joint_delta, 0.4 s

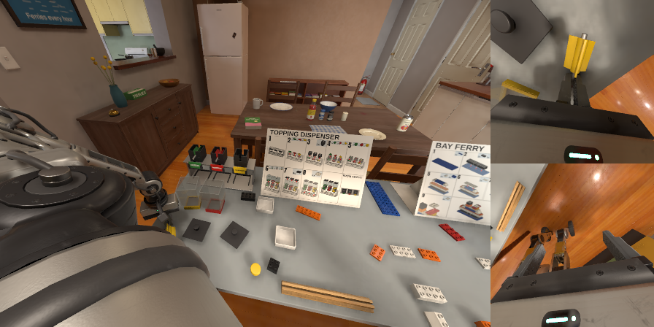R joints 103 78 -98 143 -84 91 -116, 271 -259 260, 0 0 -100, 0 -100 0, 110. L joints 73 108 -127 107 -103 38 -111, 145 520 17, 0 0 -100, -91 41 0, 7. Torso joints 472. Base. Head 45 38. Camera 101 61 578, 56 56 -61, 71 -71 0

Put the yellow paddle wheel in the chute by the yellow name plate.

R498500498500497498500500 L489589621574529613476493 T501 B500500500
